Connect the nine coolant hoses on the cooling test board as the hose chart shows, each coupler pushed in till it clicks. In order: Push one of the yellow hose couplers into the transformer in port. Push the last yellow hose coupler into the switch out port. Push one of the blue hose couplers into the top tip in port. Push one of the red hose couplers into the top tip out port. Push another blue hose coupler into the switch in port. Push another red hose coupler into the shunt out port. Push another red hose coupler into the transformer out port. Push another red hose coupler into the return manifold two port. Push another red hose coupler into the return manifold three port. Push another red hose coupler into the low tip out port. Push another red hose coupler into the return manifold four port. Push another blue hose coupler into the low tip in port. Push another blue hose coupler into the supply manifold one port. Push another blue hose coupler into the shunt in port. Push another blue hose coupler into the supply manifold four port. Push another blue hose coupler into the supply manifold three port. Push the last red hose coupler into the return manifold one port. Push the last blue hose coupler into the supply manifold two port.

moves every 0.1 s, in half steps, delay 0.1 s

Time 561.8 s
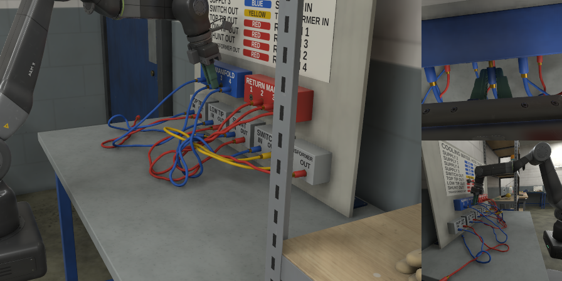C518 R503573600527595514545500411013e411499542

R500500500
R502500501
R502500501502500501500
R504500501
R504500501502502501500
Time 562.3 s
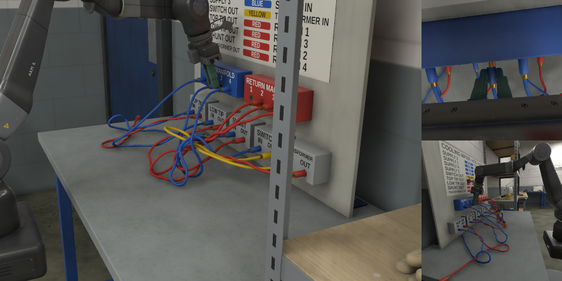C518 R503573600527595515545501411013e411499542

R504500501
R504500501503500499500
R506498502
R506498502501500496500
hold
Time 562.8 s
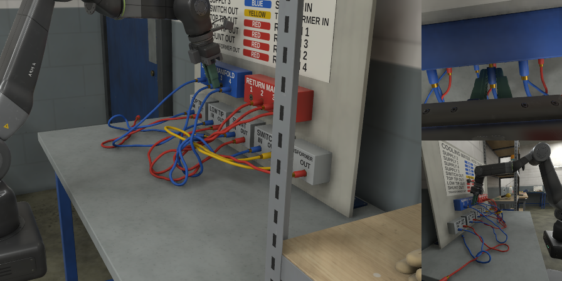C518 R504573600527595516545502411013e412499542

R504498501
R504498501503500499500
R504498501
R506498502501500496500
hold
